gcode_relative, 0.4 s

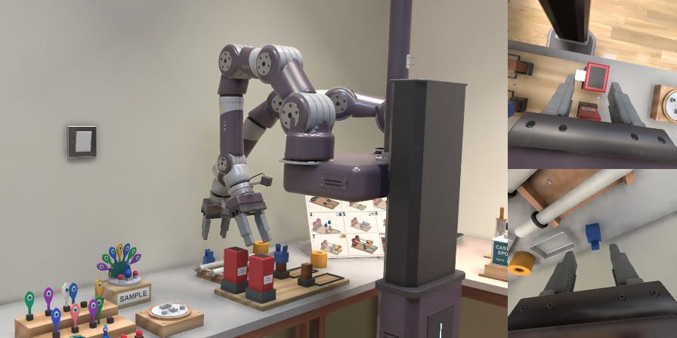R 558 45 113, 34 -12 -93, 32 95 -1, 52. L 240 164 169, -49 0 -87, 0 100 0, 53. Base. Camera -815 1225 509, 71 -70 -10, -70 -71 2

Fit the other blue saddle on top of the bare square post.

T1 G91 G1 X10.2 Y1.2 Z-17.8 A-0.3 B-1.4 C-0.9 S52.3
